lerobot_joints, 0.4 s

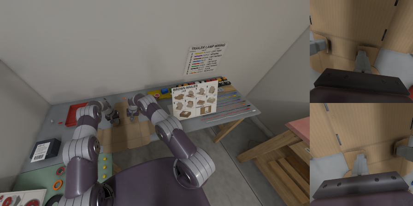R joints -18 78 2 55 14 41 11, 573 11 29, 1 17 -99, 7 98 17, 0. L joints -2 74 8 55 14 44 -12, 586 136 30, -1 -17 -99, 6 98 -17, 0. Torso joints 832. Base. Camera 19 -22 845, 62 -19 -76, -29 -96 0
{"right_j1.pos": -17.6, "right_j2.pos": 78.1, "right_j3.pos": 2.2, "right_j4.pos": 55.4, "right_j5.pos": 13.9, "right_j6.pos": 41.2, "right_j7.pos": 11.4, "right_grip.pos": 0, "left_j1.pos": -1.7, "left_j2.pos": 74.0, "left_j3.pos": 8.1, "left_j4.pos": 55.0, "left_j5.pos": 14.2, "left_j6.pos": 43.8, "left_j7.pos": -12.2, "left_grip.pos": 0, "t1.pos": 831.9, "forward.pos": 0.0, "left.pos": 0.0, "turn_left.pos": 0.0}

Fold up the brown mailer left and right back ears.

{"right_j1.pos": -17.5, "right_j2.pos": 77.7, "right_j3.pos": 2.4, "right_j4.pos": 55.7, "right_j5.pos": 13.1, "right_j6.pos": 40.9, "right_j7.pos": 11.8, "right_grip.pos": 0, "left_j1.pos": -1.6, "left_j2.pos": 73.7, "left_j3.pos": 8.4, "left_j4.pos": 55.2, "left_j5.pos": 13.6, "left_j6.pos": 43.2, "left_j7.pos": -12.2, "left_grip.pos": 0, "t1.pos": 832.2, "forward.pos": 0.0, "left.pos": 0.1, "turn_left.pos": 0.0}
